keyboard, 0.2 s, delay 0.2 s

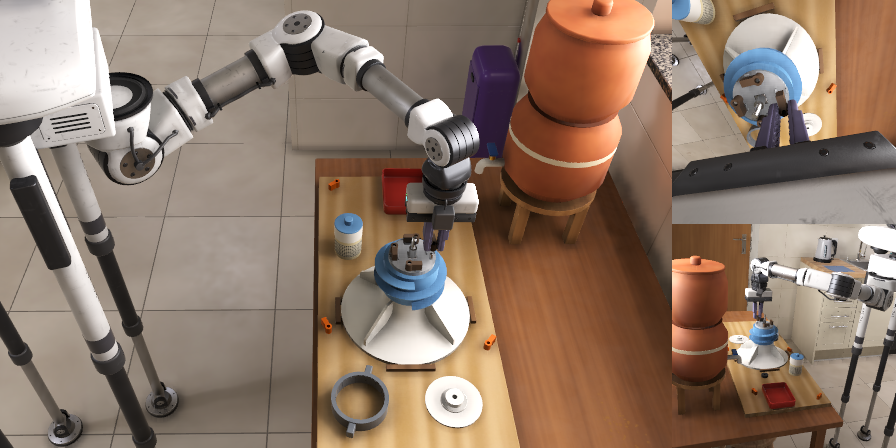R 174 852 789, -1 100 0, 100 1 1, 12. Camera 1078, 0 72 70, 100 -1 0

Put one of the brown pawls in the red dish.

> d7 f7 w43 x4
